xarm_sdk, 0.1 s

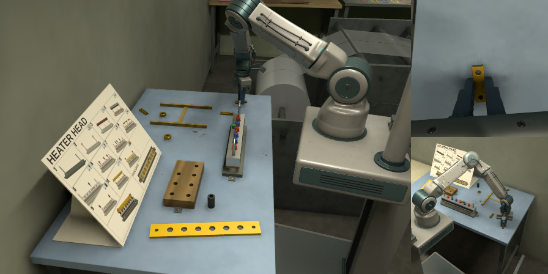R 453 -343 13, 0 0 -100, -51 86 0, 14. Base. Camera 162 1023 702, 27 -80 -54, -95 -32 -1
arm.set_servo_cartesian([452.8, -342.6, 12.8, -179.8, 0.1, -149.2])
arm.set_gripper_position(106)
base.move(0.0, 0.0, 0.0)

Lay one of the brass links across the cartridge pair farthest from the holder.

arm.set_servo_cartesian([451.2, -334.7, 31.7, -179.8, 0.1, -147.7])
arm.set_gripper_position(1)
